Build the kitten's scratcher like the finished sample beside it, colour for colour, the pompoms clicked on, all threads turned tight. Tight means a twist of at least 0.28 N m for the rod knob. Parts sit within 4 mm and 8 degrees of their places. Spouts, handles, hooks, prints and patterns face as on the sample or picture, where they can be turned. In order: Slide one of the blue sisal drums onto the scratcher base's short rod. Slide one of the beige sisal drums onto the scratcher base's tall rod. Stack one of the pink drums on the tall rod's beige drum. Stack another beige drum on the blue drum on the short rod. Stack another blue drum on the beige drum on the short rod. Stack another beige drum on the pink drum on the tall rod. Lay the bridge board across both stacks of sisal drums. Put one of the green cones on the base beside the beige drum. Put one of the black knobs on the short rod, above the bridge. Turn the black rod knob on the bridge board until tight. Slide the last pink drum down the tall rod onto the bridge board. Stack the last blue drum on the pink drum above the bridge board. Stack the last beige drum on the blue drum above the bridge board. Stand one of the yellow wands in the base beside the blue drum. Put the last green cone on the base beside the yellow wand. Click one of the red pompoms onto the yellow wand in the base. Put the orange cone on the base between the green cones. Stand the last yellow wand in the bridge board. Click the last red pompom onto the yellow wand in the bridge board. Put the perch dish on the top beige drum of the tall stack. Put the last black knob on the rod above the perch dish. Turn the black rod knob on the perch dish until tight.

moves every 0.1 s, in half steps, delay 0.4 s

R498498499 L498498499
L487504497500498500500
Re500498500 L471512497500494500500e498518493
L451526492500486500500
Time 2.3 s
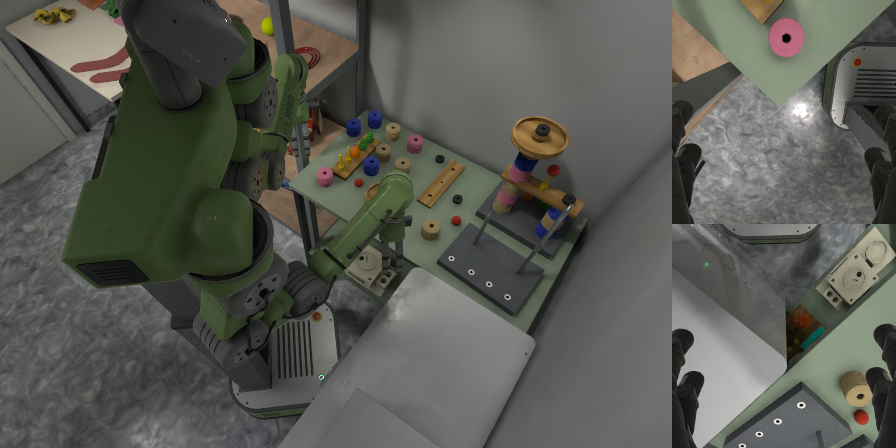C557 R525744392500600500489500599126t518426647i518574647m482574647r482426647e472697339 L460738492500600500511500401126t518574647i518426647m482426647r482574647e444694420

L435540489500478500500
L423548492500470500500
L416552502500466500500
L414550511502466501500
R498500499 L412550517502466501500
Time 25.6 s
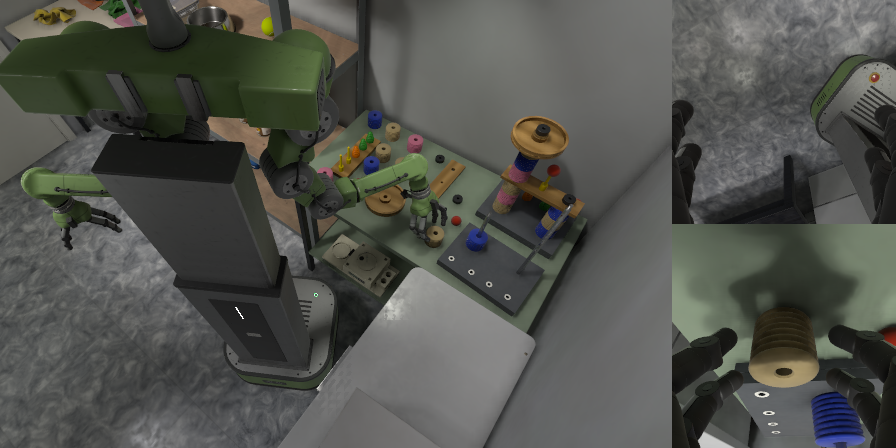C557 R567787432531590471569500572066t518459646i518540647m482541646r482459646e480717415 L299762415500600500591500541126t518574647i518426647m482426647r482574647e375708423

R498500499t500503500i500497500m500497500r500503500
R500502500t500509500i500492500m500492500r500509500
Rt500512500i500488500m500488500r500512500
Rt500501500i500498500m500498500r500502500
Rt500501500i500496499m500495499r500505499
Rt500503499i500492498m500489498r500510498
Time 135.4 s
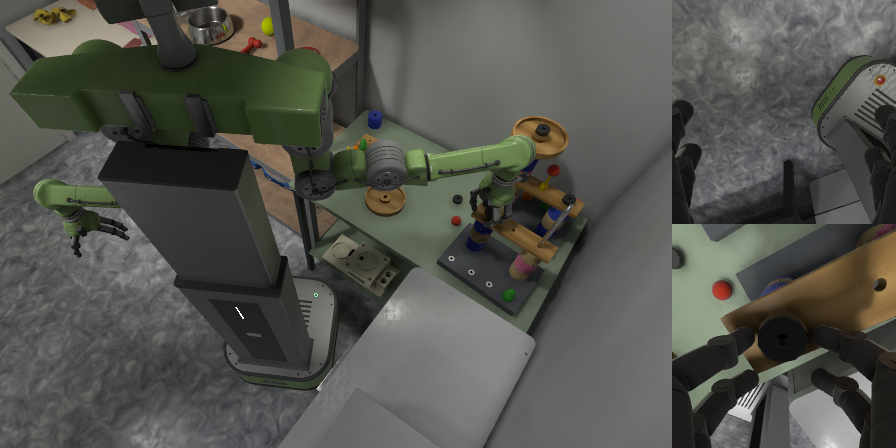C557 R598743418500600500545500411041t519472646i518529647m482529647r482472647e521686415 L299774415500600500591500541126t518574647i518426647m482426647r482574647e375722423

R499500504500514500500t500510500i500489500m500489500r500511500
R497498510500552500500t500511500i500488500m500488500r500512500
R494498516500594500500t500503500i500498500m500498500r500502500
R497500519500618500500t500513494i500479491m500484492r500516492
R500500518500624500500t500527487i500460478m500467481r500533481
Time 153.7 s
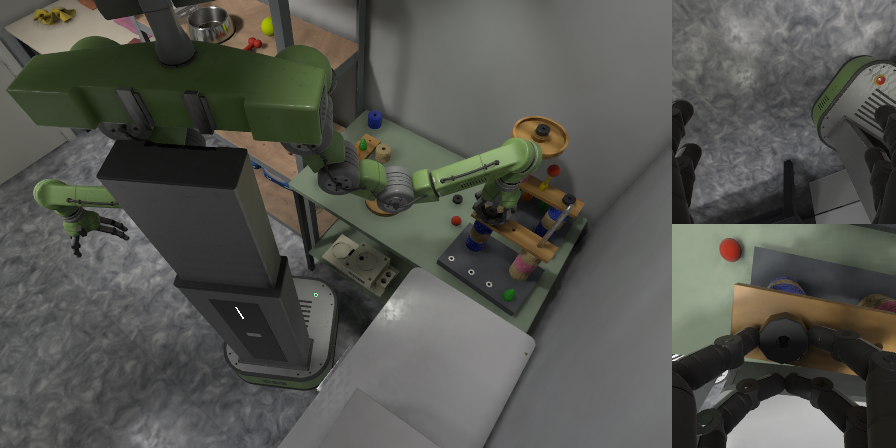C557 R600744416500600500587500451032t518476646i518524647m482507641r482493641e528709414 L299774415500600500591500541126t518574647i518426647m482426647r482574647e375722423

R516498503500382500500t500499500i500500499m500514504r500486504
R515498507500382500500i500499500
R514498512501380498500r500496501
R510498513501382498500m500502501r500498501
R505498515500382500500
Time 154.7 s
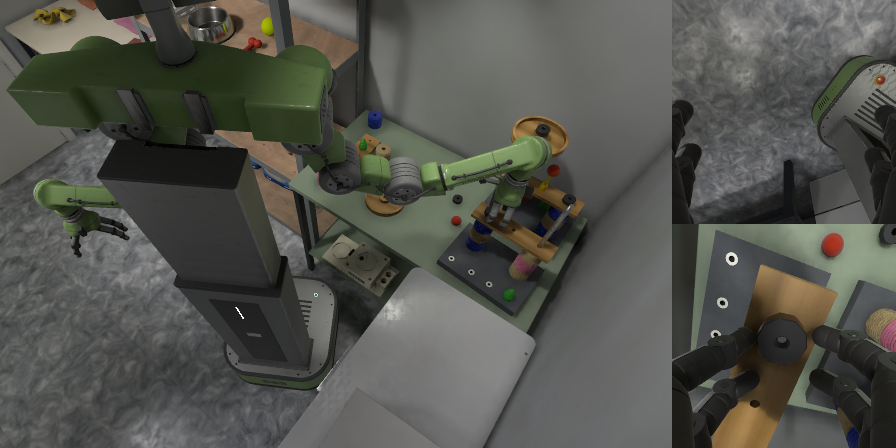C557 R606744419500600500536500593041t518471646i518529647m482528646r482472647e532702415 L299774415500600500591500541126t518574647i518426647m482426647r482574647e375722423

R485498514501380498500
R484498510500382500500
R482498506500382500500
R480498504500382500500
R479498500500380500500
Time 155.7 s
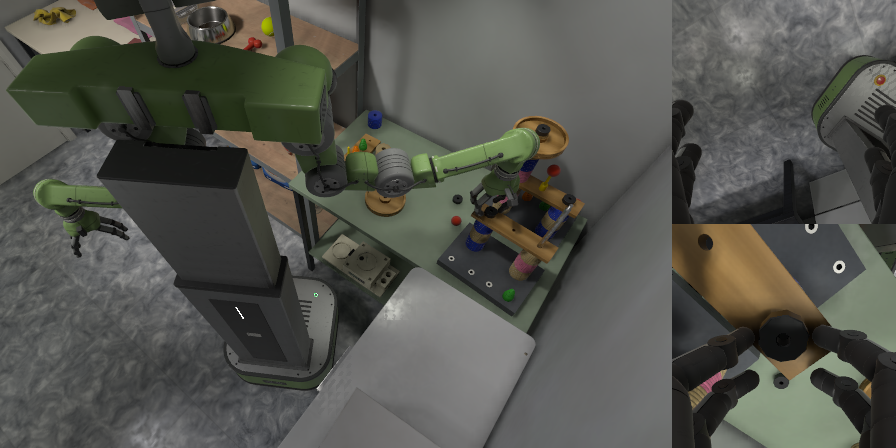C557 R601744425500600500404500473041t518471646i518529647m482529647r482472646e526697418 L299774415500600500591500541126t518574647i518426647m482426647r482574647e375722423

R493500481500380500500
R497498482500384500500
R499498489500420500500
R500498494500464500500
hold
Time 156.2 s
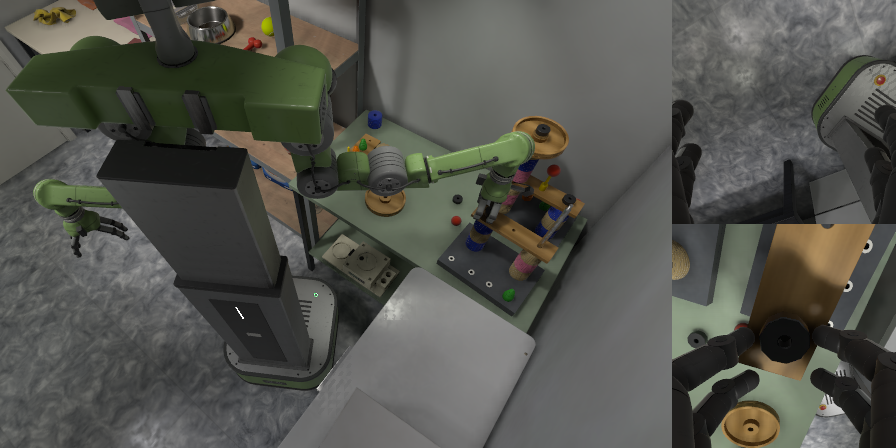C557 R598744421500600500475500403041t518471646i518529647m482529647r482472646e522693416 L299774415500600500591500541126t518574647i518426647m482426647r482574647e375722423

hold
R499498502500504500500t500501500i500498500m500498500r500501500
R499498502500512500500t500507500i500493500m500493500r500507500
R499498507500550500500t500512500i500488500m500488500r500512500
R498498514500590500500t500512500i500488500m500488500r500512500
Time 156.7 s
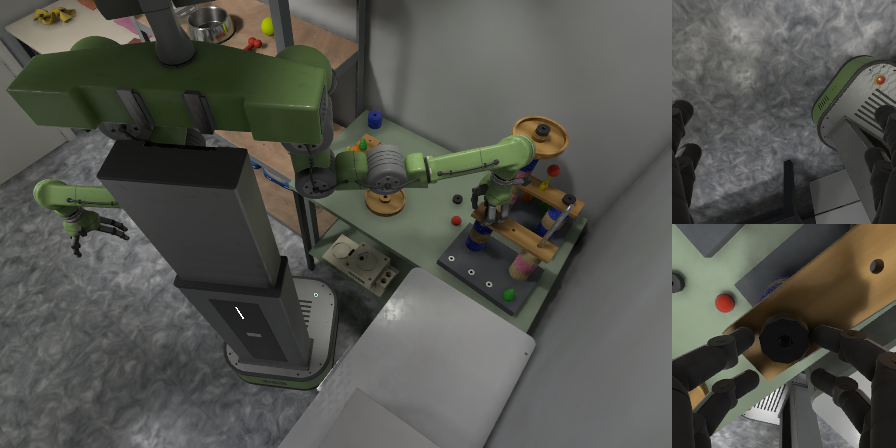C557 R597744419500600500522500402041t518471646i518529647m482529647r482472646e521691415 L299774415500600500591500541126t518574647i518426647m482426647r482574647e375722423

R503500518500614500500t500505498i500490496m500492497r500507497
R506500518500618500500t500519491i500469485m500476487r500523488
R508500515500618500500t500531482i500453470m500463475r500537475
R511500515500618500500t500534480i500451467m500466476r500534476
R512498510500618500500t500537479i500448466m500469479r500531479
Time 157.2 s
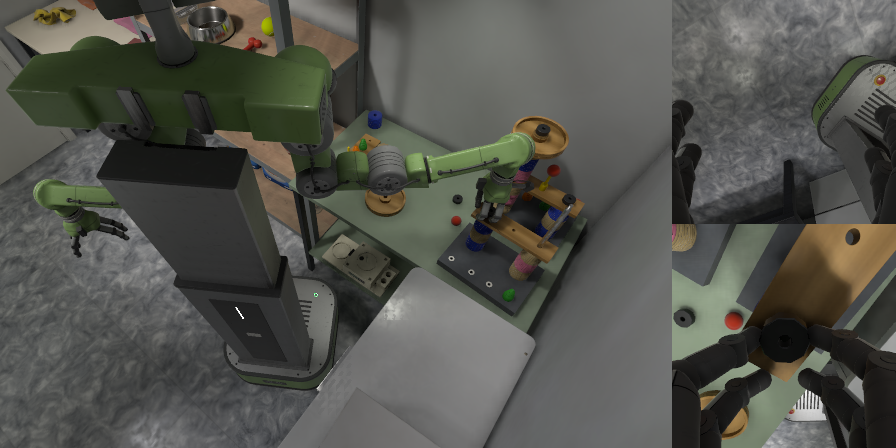C557 R598744421500600500479500402030t518478648i518524648m482517647r482483646e522692416 L299774415500600500591500541126t518574647i518426647m482426647r482574647e375722423

R515498507498618499500
R515498505498618499500t500536480
R514498502500618500500r500531478
R514498496501618498500
R512498495501618498500
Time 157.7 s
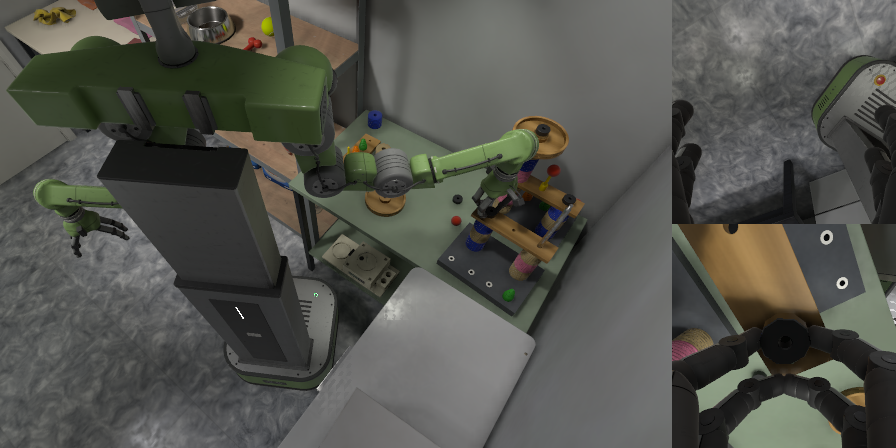C557 R601744424500600500405500469027t518480646i518523646m482504640r482495640e525696417 L300774415500600500591500541126t518574647i518426647m482426647r482574647e375722423

R511498491500618500500
R509498489500618500500
R506498487500620500500
R503498487500620500500
R499498486500618500500
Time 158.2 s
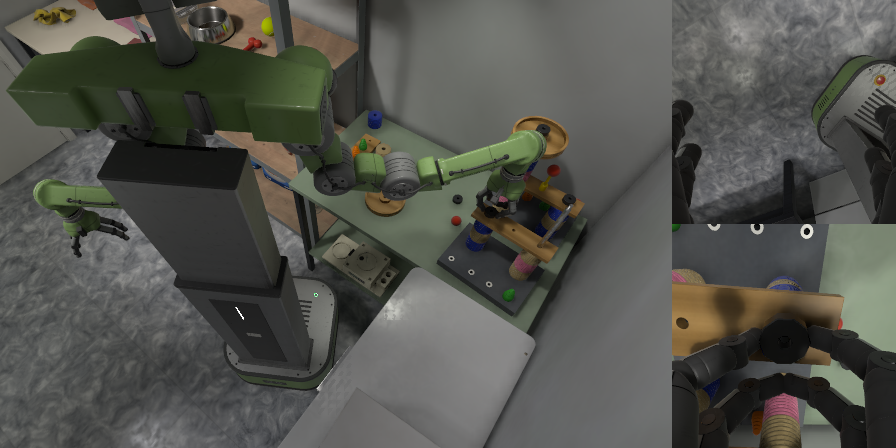C557 R605744423500600500425500567027t518480646i518522646m482504640r482495640e530699417 L299774415500600500591500541126t518574647i518426647m482426647r482574647e375722423

R496498486498612499500
R495498490498588499500
R497498495500560500500
R497498497500542500500
R497498497500540500500
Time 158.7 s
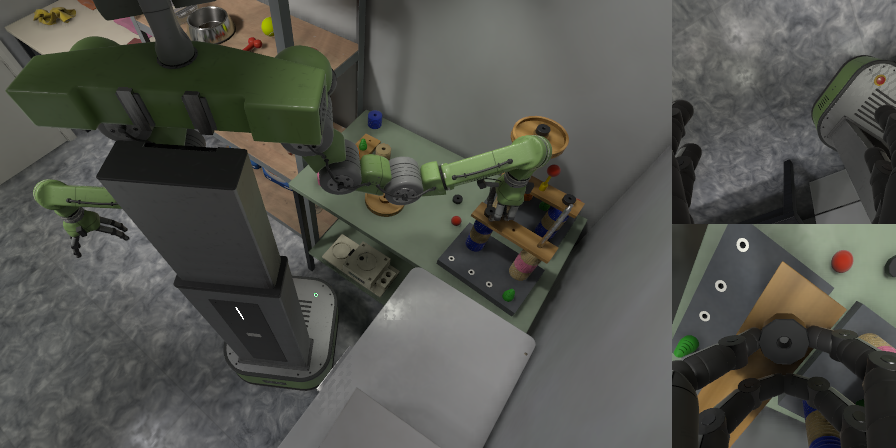C557 R606744419500600500520500598027t518479646i518522646m482504640r482495640e533702416 L299774415500600500591500541126t518574647i518426647m482426647r482574647e375722423

R496498499500540500500
R496498499500540500500
R496498499500538500500
R496498499501538498500
R496498499501538498500
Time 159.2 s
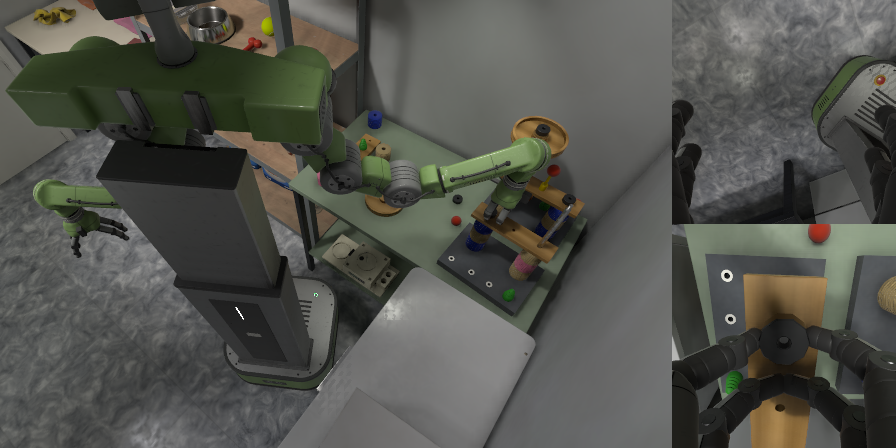C557 R605744417500600500564500577027t518479646i518522646m482504640r482495640e532704415 L299774415500600500591500541126t518574647i518426647m482426647r482574647e375722423

R496498499500540500500
R496498499500540500500
R494498500500544500500
R490498499500570500500e490496499 Le500502500
R486498501500594500500
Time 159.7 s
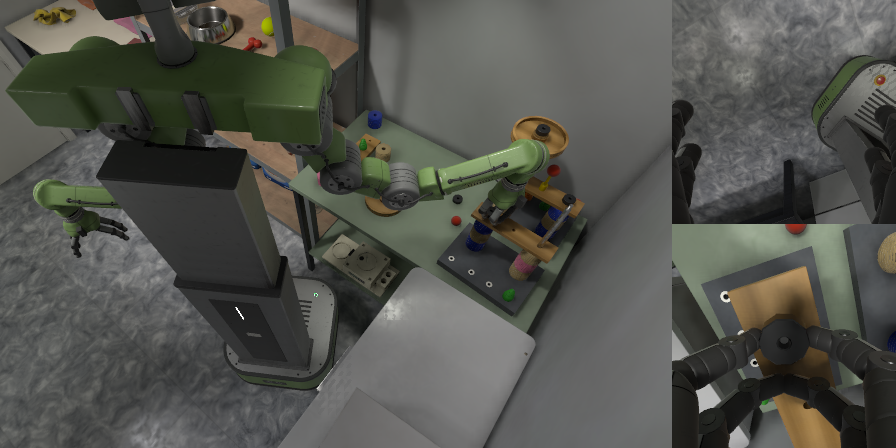C557 R604744416500600500586500551027t518479646i518522646m482504640r482495640e531706414 L299774415500600500591500541126t518574647i518426647m482426647r482574647e375722423

R486498501500584500500
R490498502500558500500
R493498502500542500500
R495498503500540500500
R495498503500540500500
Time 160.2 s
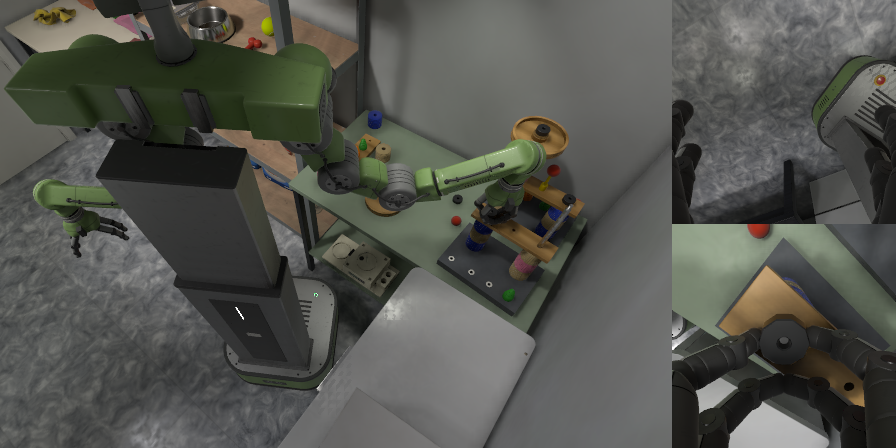C557 R601744416500600500600500494027t518479646i518522646m482504640r482495640e529707414 L299774415500600500591500541126t518574647i518426647m482426647r482574647e375723423

R495498503500536500500
R496498502500522500500
R499498502
Ri499449466
hold
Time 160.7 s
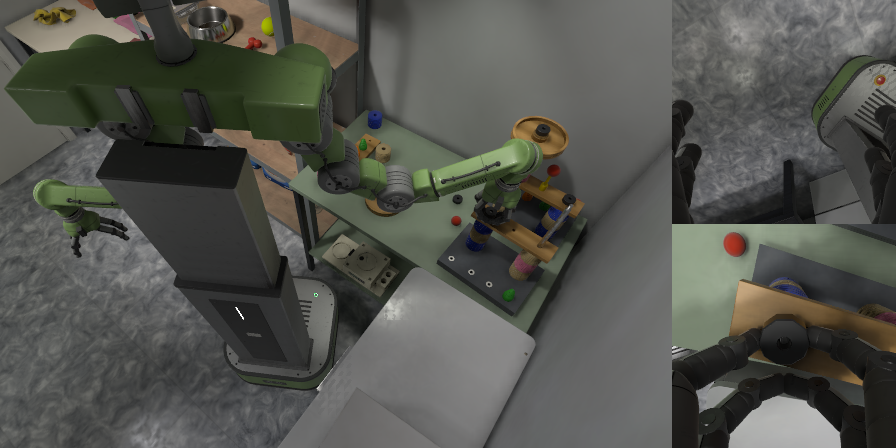C557 R600744416500600500590500457027t518479646i518522646m482504640r482495640e528709414 L299774415500600500591500541126t518574647i518426647m482426647r482574647e375723423

Rt501529486i499458478m500476485r500525485
R499498502500502500500t500510497i500484495m500491496r500509496
R499498502500506500500t500499500i500500501m500500501r500500501
R499498502500508500500t500499500i500501500m500501500r500499500
R500500500500498500500t500499499i500501499m500501499r500499499
R504500498500456500500t500499499i500501499m500501499r500499499
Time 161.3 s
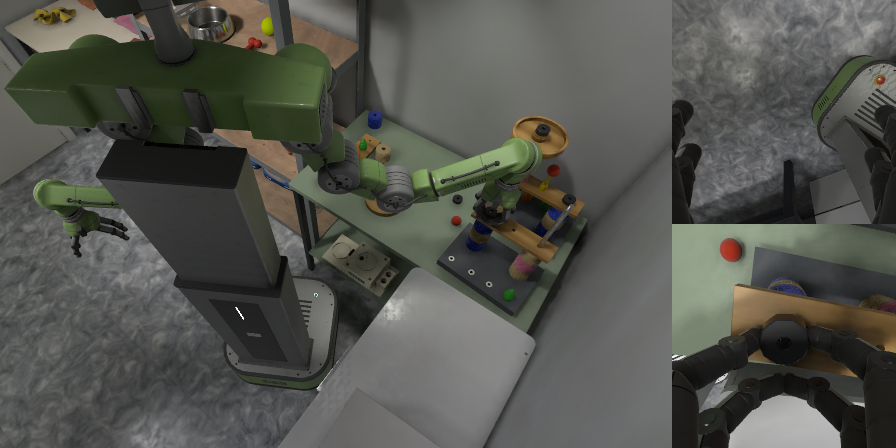C557 R600744416500600500587500451027t518479646i518522646m482504641r482495641e528709414 L299774415500600500591500541126t518574647i518426647m482426647r482574647e375723423

R511498496500412500500t500495500i500505500m500508501r500492501
R517498496500386500500t500493501i500506500m500516504r500485504
R517498499501380498500t501495501m500517504r500484504
R516498503501380498500t501499500i500501500m500513503r500488503
R515498507500380500500t500502500i500498500m500508502r500493502
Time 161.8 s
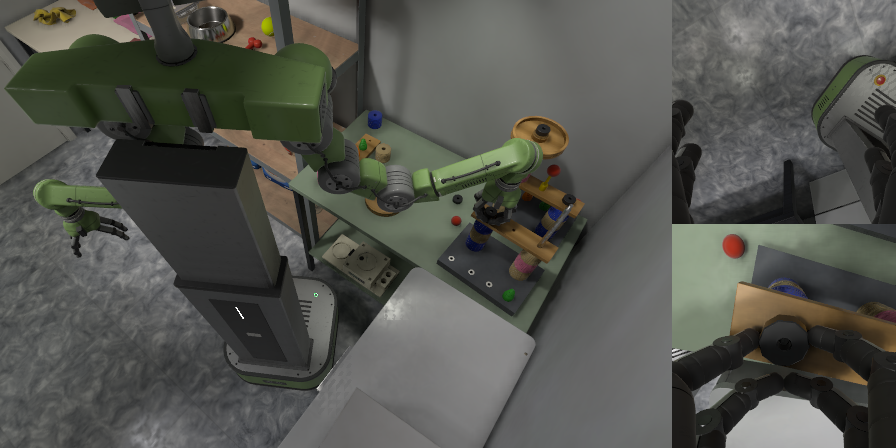C557 R600744416500600500591500458033t518476646i518525647m482507641r482492641e528709414 L299774415500600500591500541126t518574647i518426647m482426647r482574647e375723423

R512498510500380500500i500498500r500496501
R510500513500380500500t500501500
R507500516500380500500
R503498518500380500500r500499500
R500496518501380498500m500501500
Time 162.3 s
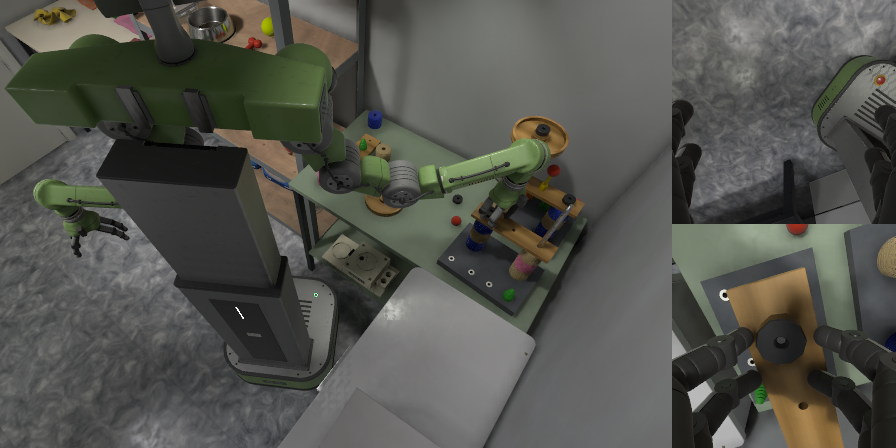C557 R605744417499600500576500565042t518471647i518529647m482527646r482474646e531704414 L299774415500600500591500541126t518574647i518426647m482426647r482574647e375723423

R496498517501380498500
R491498516501380498500
R487498515500380500500
R485496514500380500500
R482498511500380500500
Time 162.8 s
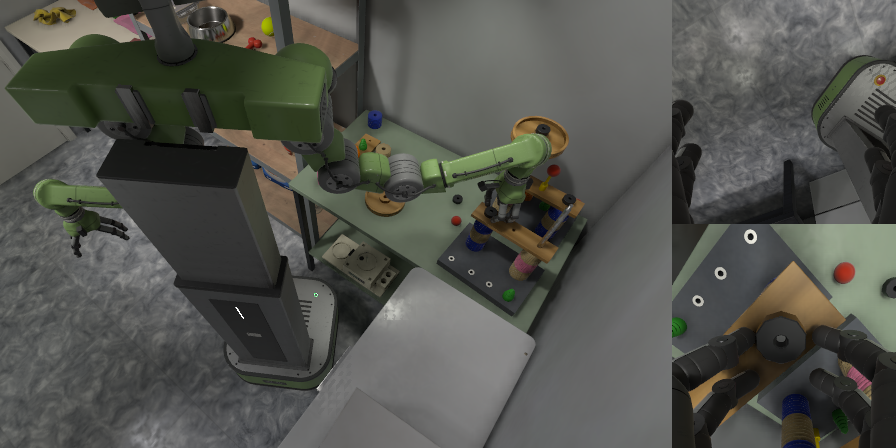C557 R607744421500600500481500598041t518472647i518529647m482528646r482472646e532700416 L299774415500600500591500541126t518574647i518426647m482426647r482574647e375723423

R479500506500380500500
R480498502500380500500
R480498499500380500500
R481498494500380500500
R482500490500380500500
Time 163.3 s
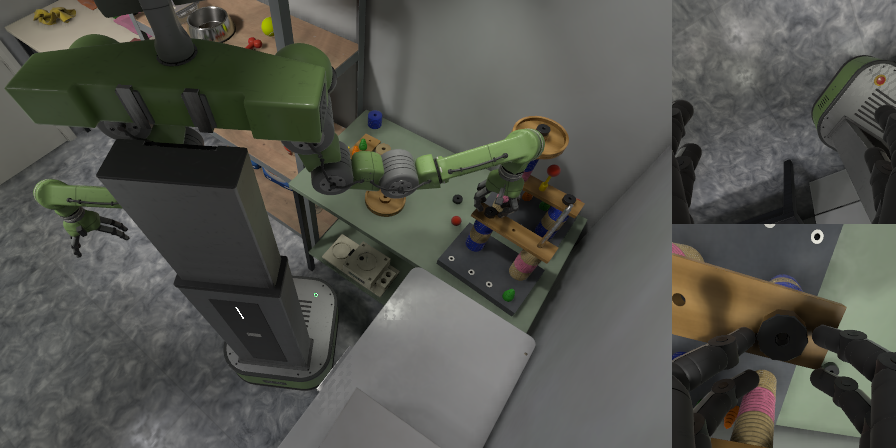C557 R603744425500600500405500531041t518472647i518529647m482528646r482472646e529698418 L299774415500600500591500541126t518574647i518426647m482426647r482574647e375723423

R485498487500380500500
R486498485500380500500
R492498482500380500500e484458491 Le500502500
R494500482502380501500e489456491 Le500504500
R497498482500386500500
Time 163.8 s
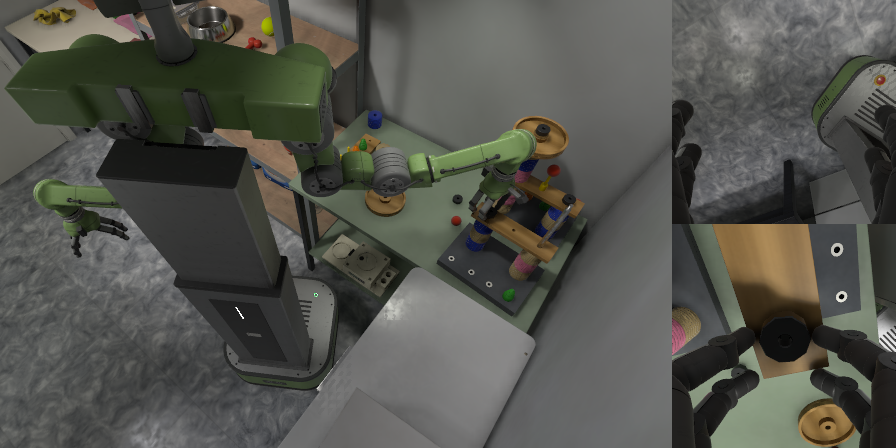C557 R599744424500600500427500432041t518472647i518529647m482528646r482472646e524695417 L299774415500600500591500541126t518574647i518426647m482426647r482574647e375723423

R499500489500426500500
hold
hold
hold
R498498499500504500500t500505500i500494500m500495500r500505500
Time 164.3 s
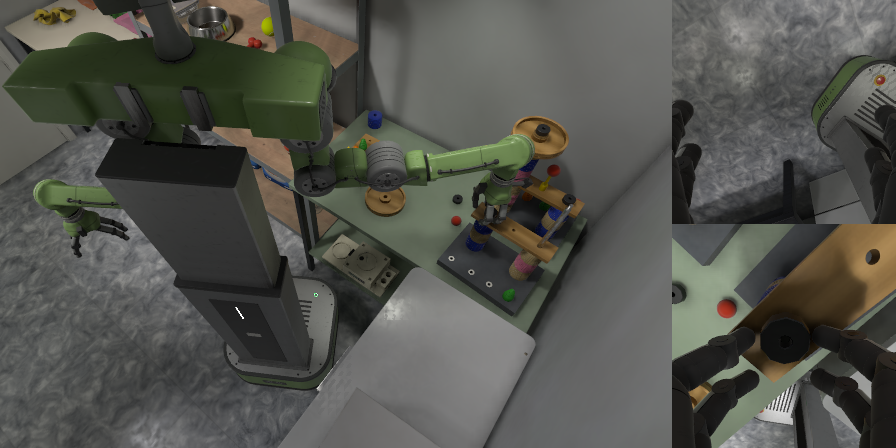C557 R597744419500600500520500402041t518472647i518529647m482528646r482472646e521688415 L299774415500600500591500541126t518574647i518426647m482426647r482574647e375723423

R497498500500512500500t500511500i500489500m500489500r500511500
R496498507500550500500t500512500i500488500m500489500r500512500
R498498514500590500500t500502500i500498499m500495500r500504500
R501500517500614500500t500513494i500478491m500484493r500516493
R504500517500616500500t500527486i500459478m500468481r500532481
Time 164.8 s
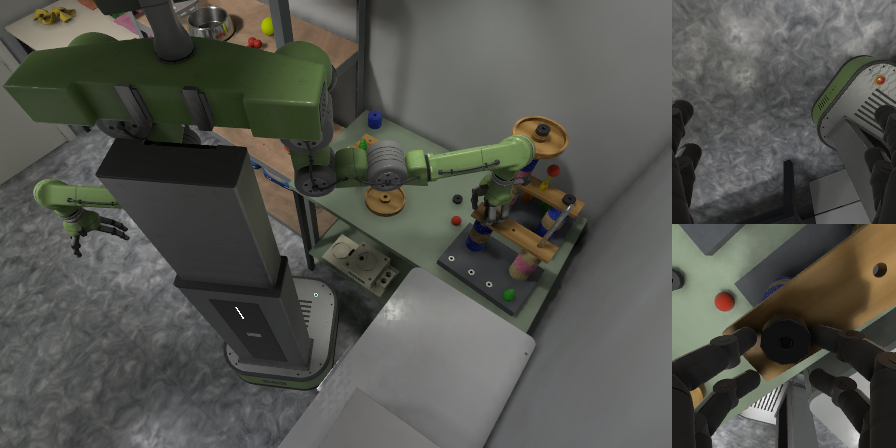C557 R598744419500600500523500403035t518475647i518526647m482526646r482474646e521687415 L299774415500600500591500541126t518574647i518426647m482426647r482574647e375723423

R507500516500618500500t500536479i500450467m500460471r500541471
R510498513498618499500m500471480r500529479
R512498510498618499500t500537479i500448466m500470480r500530479
R513498509500618500500
R515496505501618498500
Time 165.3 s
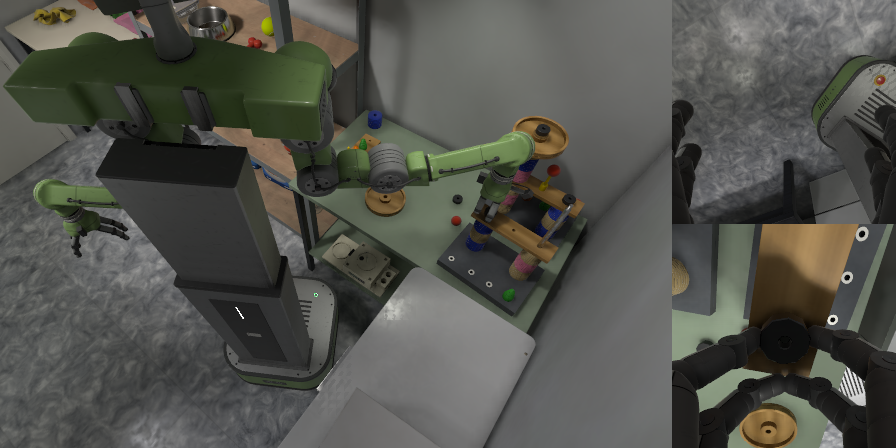C557 R598744423500600500444500417028t518479646i518523646m482505640r482495640e522691416 L299774415500600500591500541126t518574647i518426647m482426647r482574647e375723423

R514496502501618498500
R514498496500618500500
R512498495500618500500
R512498492500618500500
R509498489500618500500
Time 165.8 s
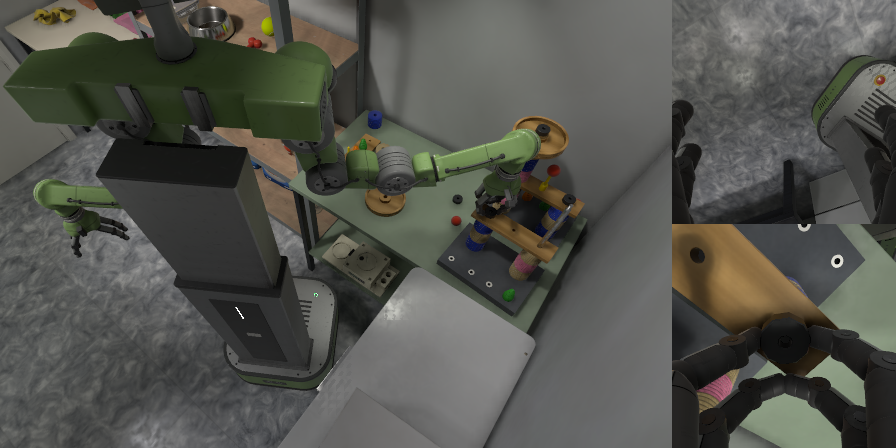C557 R602745425500600500400500506027t518480646i518523646m482505640r482495640e526695418 L300774415500600500591500541126t518574647i518426647m482426647r482574647e375723423

R506498487500618500500
R503498487498618499500
R499498486500618500500
R496496486500620500500
R493498486500620500500
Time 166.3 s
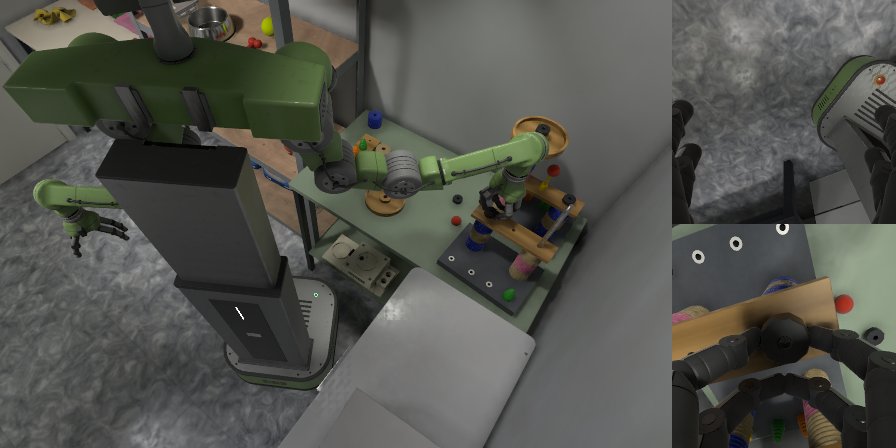C557 R606745422499600500455500589027t518480646i518523646m482505640r482495640e531697417 L299774415500600500591500541126t518574647i518426647m482426647r482574647e375723423

R489498488498618499500
R488498490500618500500
R487498494500614500500
R500500503500490500500
hold
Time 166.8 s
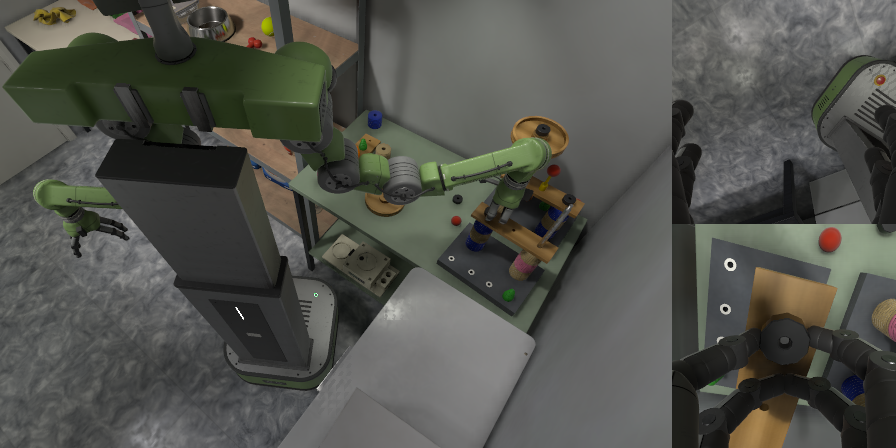C557 R605745418499600500554500584027t518479646i518522646m482505640r482495640e531701415 L299774415500600500591500541126t518574647i518426647m482426647r482574647e375723423

hold
hold
hold
R497500503500512500500
R496500505500526500500
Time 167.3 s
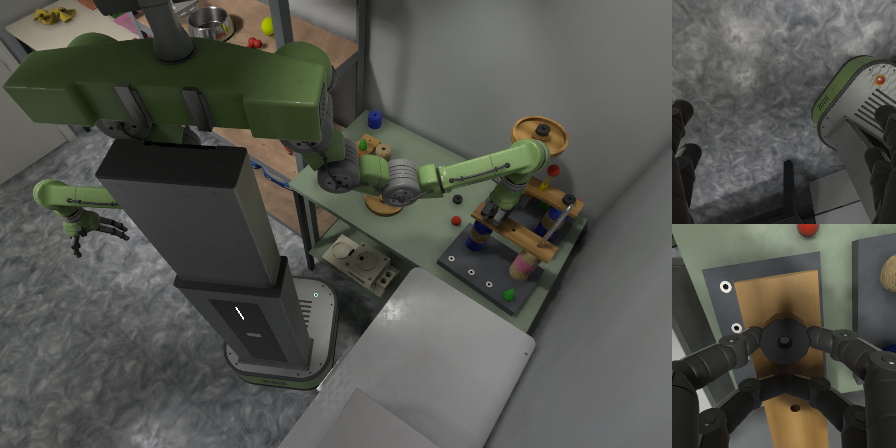C557 R605745417500600500574500567027t519480646i518522646m482505640r482495640e531703414 L299774415500600500591500541126t518574647i518426647m482426647r482574647e375723423

R496500505500522500500
hold
hold
R499502504500514500500
R496504502500528500500
R497504503500524500500
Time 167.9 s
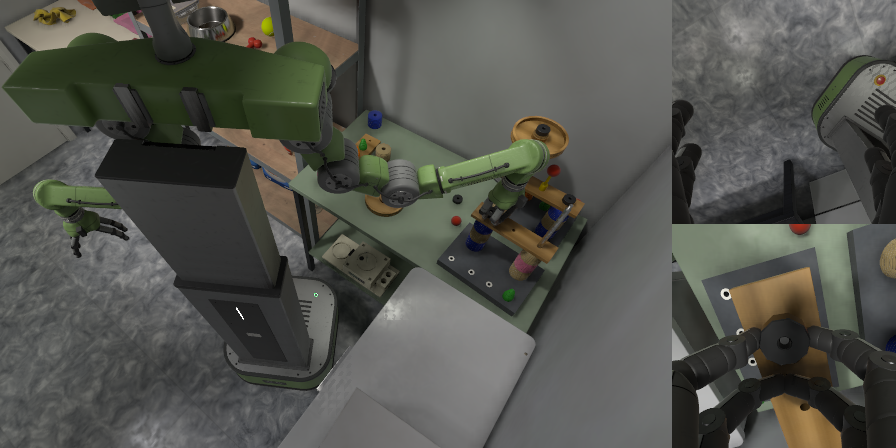C557 R604745416500600500583500556027t518479646i518522646m482505640r482495640e531703414 L299774415500600500591500541126t518574647i518426647m482426647r482574647e375723423

hold
hold
R497504503500516500500
R496506502500530500500
R496506502500526500500
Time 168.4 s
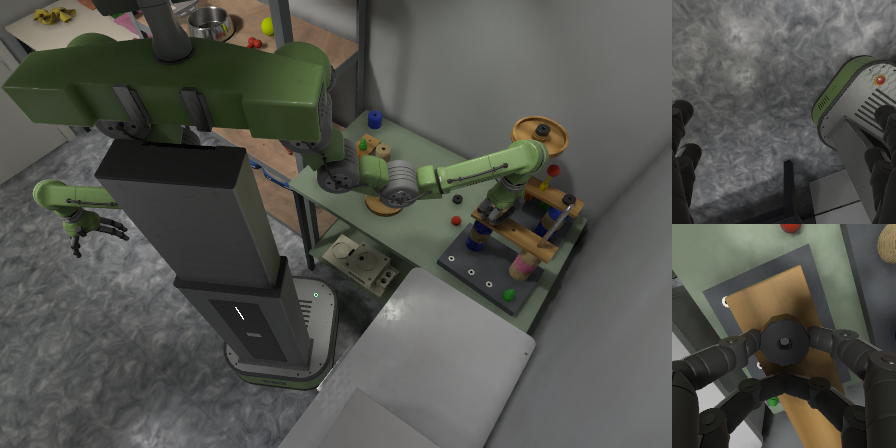C557 R604745416500600500589500545027t517479646i518522646m482505640r482495640e530704414 L299774415500600500591500541126t518574647i518426647m482426647r482574647e375723423

hold
hold
R497506503500518500500
R496508502500530500500i499449467m500470479
R497508503500526500500
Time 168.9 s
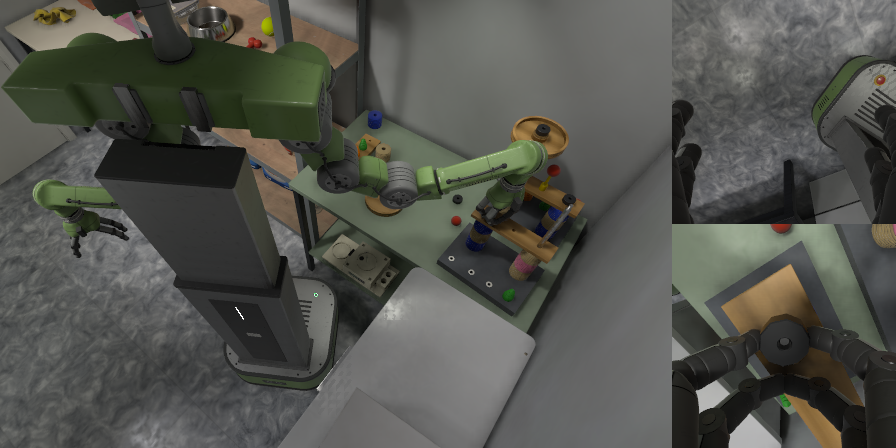C557 R603745416500600500594500533027t517479646i518522646m482505640r482495640e530705414 L299774415500600500591500541126t518574647i518426647m482426647r482574647e375723423

hold
Ri499449467
Rt502537479i498449467
R500508503499506502500i498449467
R497508503499518502500i498449467
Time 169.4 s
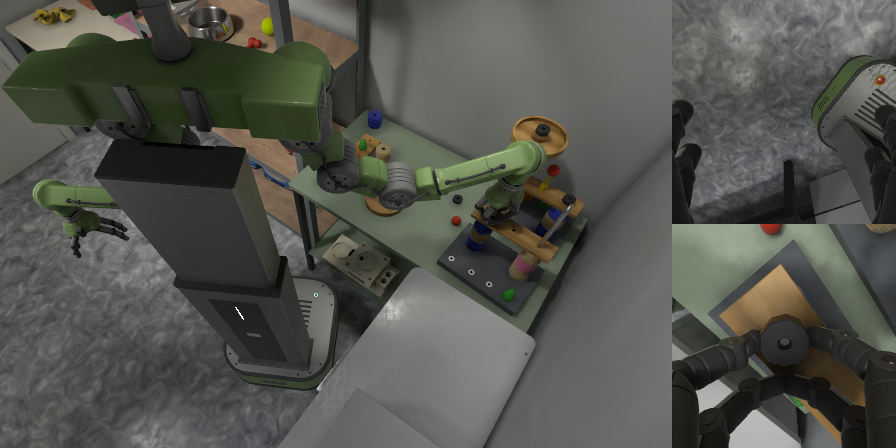C557 R602745416500600501598500520027t517479646i518522646m482505640r482495640e529705414 L299774415500600500591500541126t518574647i518426647m482426647r482574647e375723423

R495510503499530502500i498449467
R496510502500526500500i498449467
R497510503i498449467
Ri498449467
Ri498449467
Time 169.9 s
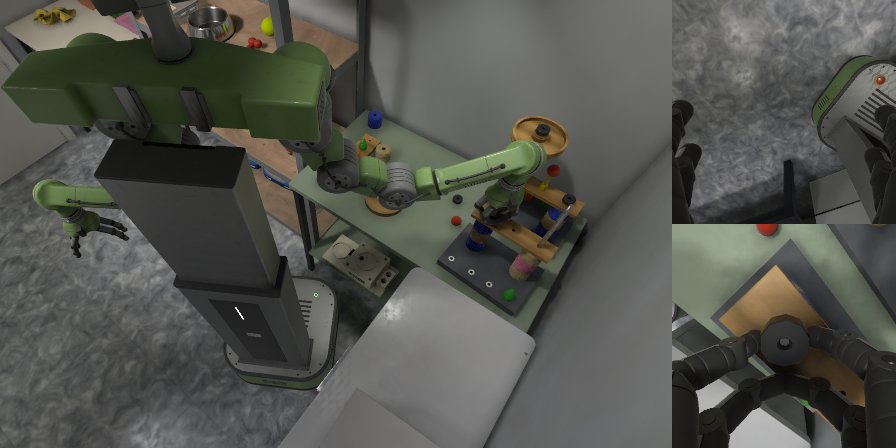C557 R602745416500600500599500515027t517479646i518522646m482505640r482495640e529705414 L299774415500600500591500541126t518574647i518426647m482426647r482574647e375723423

Rt502529486i498458478m500476485r500524485
R500508503t501511497i499484496m500491496r500509496
R500506503t500499500i500500501m500500501r500500501
Rt500499500i500501500m500501500r500499500
Rt500499499i500502499m500501499r500499499
R499504502t501499500i500502500m500501499r500499499
Rt501496500i500506500m500508501r500492501
Rt502494501i500507501m500515504r500485504
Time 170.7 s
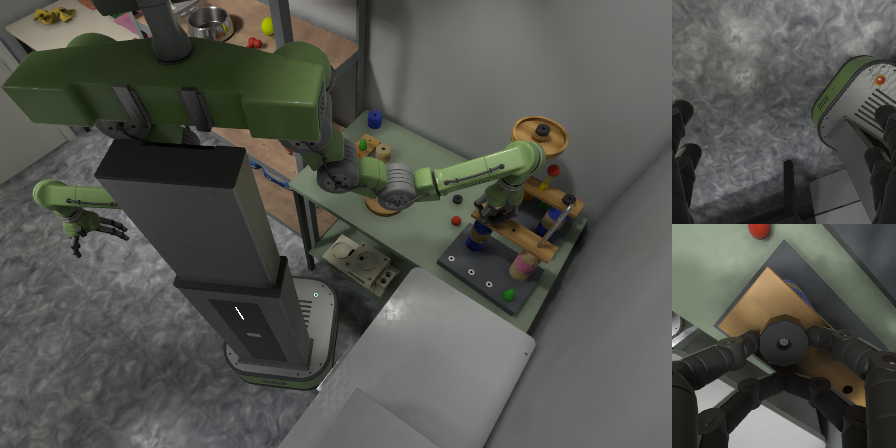C557 R602745416500600501600500504031t516477646i518524647m482506642r482493642e529706414 L299774415500600500591500541126t518574647i518426647m482426647r482574647e375723423

Rt502494500i500508500m500516504r500484504
Rt502495501i500507501m500513504r500488504
Rt501497500i500506501m500508502r500492502
Rt500501500i500501501m500505501
Rt500504500i500496500m500498500r500502500
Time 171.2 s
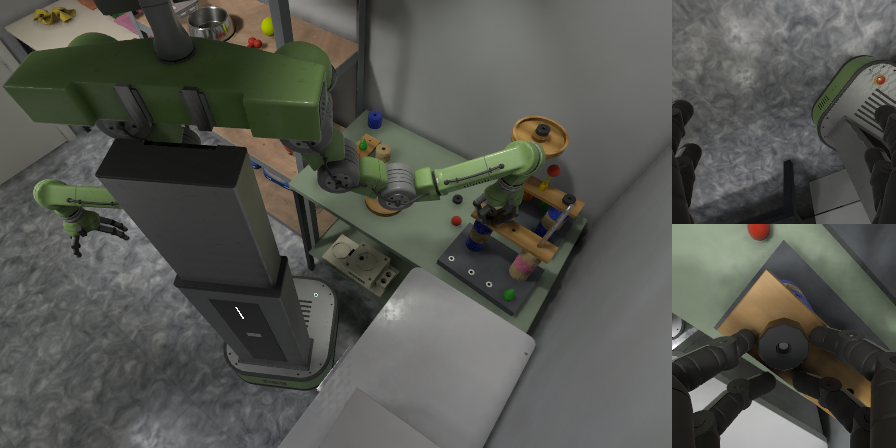C557 R602745416500600501600500504040t518471646i518528646m482517643r482483644e529706414 L299774415500600500591500541126t518574647i518426647m482426647r482574647e375723423

Rt499510498i500488498m500489498r500511497
Rt500515496i500479494m500480494r500520494
Rt500498501i500501501m500505501r500495501
Ri500506502
Rt500494501i500507502
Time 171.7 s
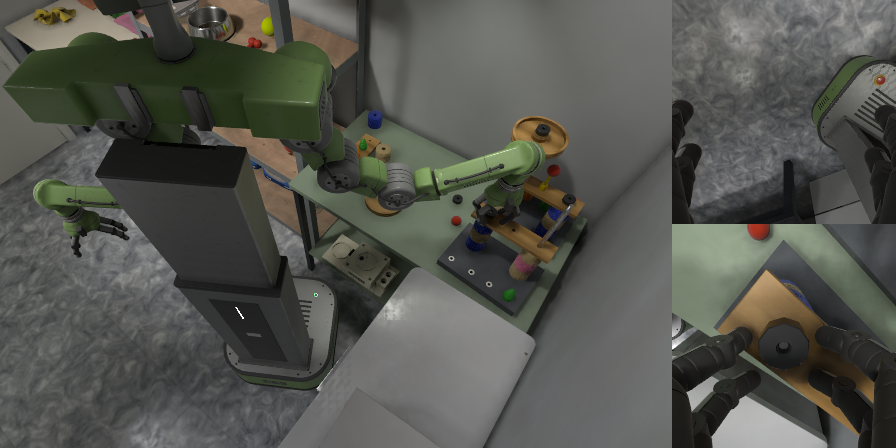C557 R602745416500600501600500504043t519471647i518530646m482525646r482475646e529706414 L299774415500600500591500541126t518574647i518426647m482426647r482574647e375723423

Rt500495501i500506502m500506501
Ri500505501m500505501
Rt500501500i500505501
Ri500505501
Rm500503501
